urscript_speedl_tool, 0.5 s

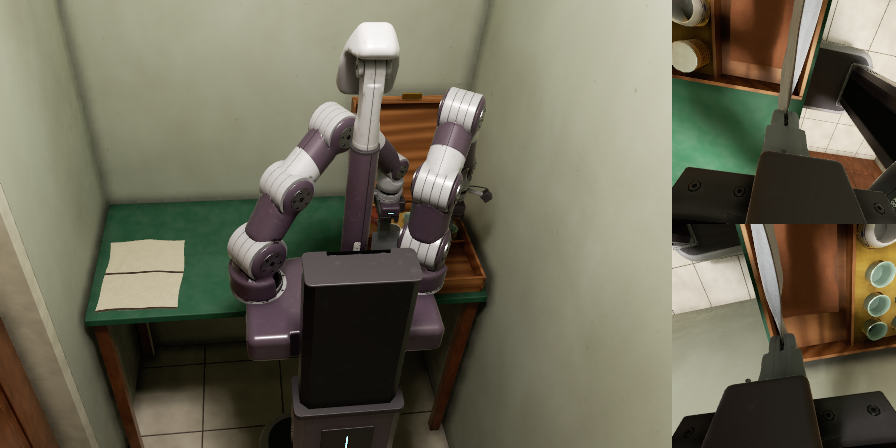R 363 1129 1280, -1 100 1, -12 -1 99, 2. L 193 1129 1260, 0 100 0, 13 0 -99, 2. Base. Camera 1350, 4 66 75, 100 -6 0

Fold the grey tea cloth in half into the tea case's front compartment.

speedl(in_tool([-0.046, -0.023, 0.105, 0.00, 0.00, 0.00]), a=5) # right
rq_move(255) # right
speedl(in_tool([0.046, 0.023, 0.104, 0.00, 0.00, 0.00]), a=5) # left
rq_move(252) # left
set_base([0.000, 0.000, 0.000])
